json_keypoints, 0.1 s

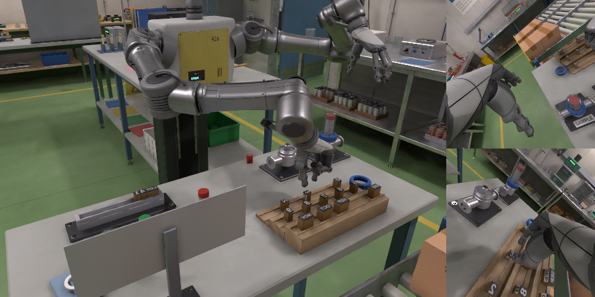R 740 -56 79, 0 0 -100, -9 100 0, 13, tips 15 30 134, 16 71 135, 7 47 80, -11 43 71. L 599 313 272, 0 0 -100, -100 0 0, 104, tips 9 10 133, 25 -112 135, 7 -113 135, -11 -113 131. Base. Camera 1262 -679 548, -75 50 -44, 56 83 -1
{"right": {"points": [740.2, -56.2, 198.8, 741.2, -72.2, 78.8, 738.3, -39.8, 78.8], "thumb": [15.2, 30.2, 133.9], "index": [16.1, 71.2, 135.4], "middle": [6.7, 46.7, 80.1], "ring": [-10.6, 43.3, 71.2]}, "left": {"points": [598.9, 313.3, 391.7, 536.8, 313.2, 271.9, 660.5, 313.2, 271.6], "thumb": [8.8, 9.9, 133.1], "index": [24.9, -112.5, 134.8], "middle": [6.5, -112.6, 135.3], "ring": [-11.3, -113.2, 131.3]}, "base": [0.0, 0.0, 0.000]}

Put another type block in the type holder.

{"right": {"points": [739.8, -57.3, 189.2, 741.5, -73.6, 69.2, 738.8, -41.1, 69.2], "thumb": [15.8, 30.7, 134.0], "index": [15.8, 70.8, 135.4], "middle": [6.2, 47.1, 79.9], "ring": [-10.6, 43.9, 70.5]}, "left": {"points": [598.4, 312.1, 392.3, 536.4, 312.0, 272.4, 660.1, 312.0, 272.2]}, "base": [0.0, 0.1, 0.000]}
